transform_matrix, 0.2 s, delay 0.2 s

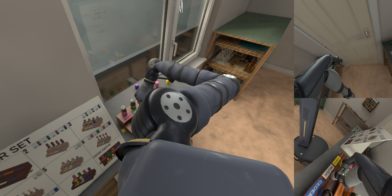R 173 -507 95, 1 0 -100, 35 94 0, 10, tips 20 30 124, 20 56 125, 6 55 123, -10 43 56, -22 41 51. L 439 324 474, 0 0 -100, -100 0 0, 96, tips 15 12 123, 21 -106 124, 4 -106 125, -13 -107 122, -28 -104 102. Base. Head -77 46. Camera 67 -74 623, 16 -68 -72, -97 -22 0
right matrix: -0.937 0.350 0.006 0.173 0.350 0.937 -0.002 -0.507 -0.007 0.000 -1.000 0.095; gripper: 0.010; thumb: 0.020 0.030 0.124; index: 0.020 0.056 0.125; middle: 0.006 0.055 0.123; ring: -0.010 0.043 0.056; little: -0.022 0.041 0.051
left matrix: 0.000 -1.000 0.000 0.439 -1.000 0.000 -0.004 0.324 0.004 0.000 -1.000 0.474; gripper: 0.096; thumb: 0.015 0.012 0.123; index: 0.021 -0.106 0.124; middle: 0.004 -0.106 0.125; ring: -0.013 -0.107 0.122; little: -0.028 -0.104 0.102
base: 0.000 0.000 0.000
head: -1.345 0.804

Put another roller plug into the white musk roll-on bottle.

right matrix: -0.936 0.352 -0.001 0.172 0.352 0.936 -0.001 -0.510 0.000 -0.001 -1.000 0.094; gripper: 0.019; thumb: 0.021 0.025 0.125; index: 0.017 0.061 0.126; middle: 0.006 0.059 0.123; ring: -0.010 0.042 0.056; little: -0.021 0.041 0.051
left matrix: 0.000 -1.000 -0.001 0.440 -1.000 0.000 0.000 0.320 0.000 0.001 -1.000 0.475
head: -1.344 0.804
